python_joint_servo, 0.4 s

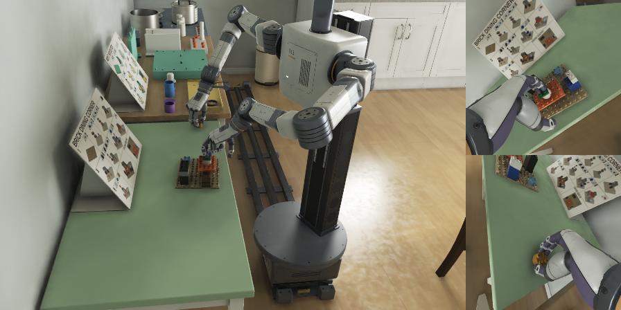R joints 79 102 -122 124 49 -18 21, 332 -398 21, 0 0 -100, 93 37 0, 24, tips 17 27 124, 23 66 125, 6 66 125, -10 43 56, -22 42 51. L joints 82 25 -106 118 34 -63 79, 451 -32 89, 4 -2 -100, -85 53 -5, 69, tips 15 -5 125, 23 -89 125, 6 -90 124, -10 -40 66, -22 -39 59. Torso joints 650. Base. Camera 1144 1085 918, -47 -70 -53, -84 55 3
right.servo_j([1.371, 1.784, -2.133, 2.165, 0.847, -0.307, 0.370])
right.gripper.move(0.024)
right.move_thumb(0.017, 0.027, 0.124)
right.move_index(0.023, 0.066, 0.125)
right.move_middle(0.006, 0.066, 0.125)
right.move_ring(-0.010, 0.043, 0.056)
right.move_little(-0.022, 0.042, 0.051)
left.servo_j([1.425, 0.432, -1.858, 2.064, 0.585, -1.106, 1.376])
left.gripper.move(0.069)
left.move_thumb(0.015, -0.005, 0.125)
left.move_index(0.023, -0.089, 0.125)
left.move_middle(0.006, -0.090, 0.124)
left.move_ring(-0.010, -0.040, 0.066)
left.move_little(-0.022, -0.039, 0.059)
torso.move(0.650)
base.move(0.000, 0.000, 0.000)

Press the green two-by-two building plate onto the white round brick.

right.servo_j([1.370, 1.785, -2.129, 2.167, 0.850, -0.310, 0.367])
right.gripper.move(0.009)
right.move_thumb(0.018, 0.051, 0.116)
right.move_index(0.022, 0.054, 0.121)
right.move_middle(0.006, 0.054, 0.120)
right.move_little(-0.021, 0.041, 0.051)
left.servo_j([1.453, 0.425, -1.845, 2.056, 0.671, -1.115, 1.344])
left.gripper.move(0.068)
left.move_index(0.024, -0.087, 0.126)
left.move_middle(0.006, -0.088, 0.126)
left.move_little(-0.021, -0.039, 0.059)
